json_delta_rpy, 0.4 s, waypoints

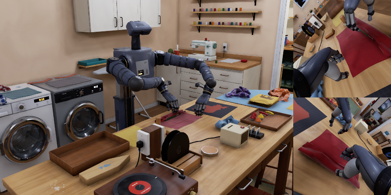R 401 18 57, 0 0 -100, 99 11 0, 45, tips 15 16 124, 21 77 126, 4 77 126, -12 77 122, -28 79 109. L 554 132 47, 0 0 -100, -5 100 0, 44, tips 15 -17 125, 21 -76 126, 4 -76 126, -13 -77 121, -27 -79 110. Base. Camera 1618 -1371 734, -70 65 -30, 69 73 -2

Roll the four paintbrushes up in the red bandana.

{"right": {"position": {"x": 53.0, "y": -36.8, "z": 6.7}, "rotation": {"roll": -0.1, "pitch": 0.3, "yaw": 26.7}, "grip": 0.45, "thumb": {"thumb_x": 0.0, "thumb_y": 0.4, "thumb_z": 0.0}, "index": {"index_x": 0.0, "index_y": -0.5, "index_z": 0.1}, "middle": {"middle_x": 0.0, "middle_y": -0.4, "middle_z": 0.1}, "ring": {"ring_x": 0.0, "ring_y": -0.4, "ring_z": 0.0}, "little": {"little_x": 0.1, "little_y": 0.5, "little_z": 0.0}}, "left": {"position": {"x": -4.0, "y": 1.1, "z": -2.5}, "grip": 0.47, "thumb": {"thumb_x": 0.2, "thumb_y": 0.0, "thumb_z": 0.1}, "index": {"index_x": 0.3, "index_y": -0.3, "index_z": 0.4}, "middle": {"middle_x": 0.0, "middle_y": -0.1, "middle_z": 0.0}, "ring": {"ring_x": 0.0, "ring_y": -0.1, "ring_z": 0.0}, "little": {"little_x": 0.0, "little_y": -0.2, "little_z": 0.0}}}
